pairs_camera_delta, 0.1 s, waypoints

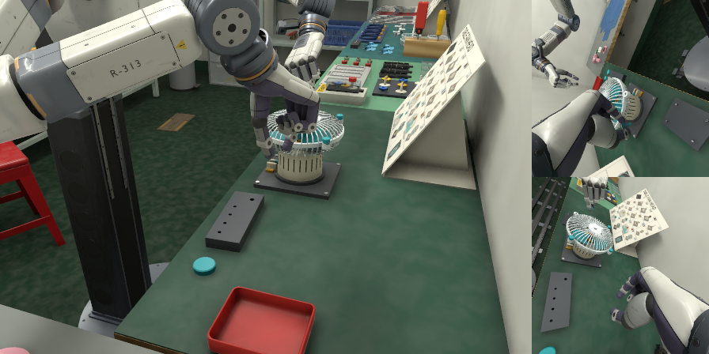R 19 -45 643, 0 88 48, 75 -31 58, 10, tips 15 29 124, 15 64 125, 7 43 74, -10 40 66, -21 39 60. L 96 -183 998, 29 93 25, 62 -38 69, 2, tips 17 -34 125, 16 -58 126, 7 -43 67, -10 -41 60, -21 -40 55. Base. Camera 459, 0 -88 -48

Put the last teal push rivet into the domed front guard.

R: position x=+0 y=+0 z=+0 rotation rx=+0.1 ry=+0.0 rz=+0.1 grip=+1 thumb thumb_x=+0 thumb_y=+0 thumb_z=+0 index index_x=+0 index_y=+0 index_z=+0 middle middle_x=+0 middle_y=+0 middle_z=+0 ring ring_x=+0 ring_y=+1 ring_z=-1 little little_x=+0 little_y=+0 little_z=+0 | L: position x=-9 y=-3 z=-6 rotation rx=-3.4 ry=+4.5 rz=-1.3 grip=-1 thumb thumb_x=+1 thumb_y=-5 thumb_z=-1 index index_x=+1 index_y=+5 index_z=-2 middle middle_x=+0 middle_y=+0 middle_z=+0 ring ring_x=+0 ring_y=+0 ring_z=+0 little little_x=+1 little_y=+0 little_z=-1 | base forward=+0 left=+0 turn_left=+0.0
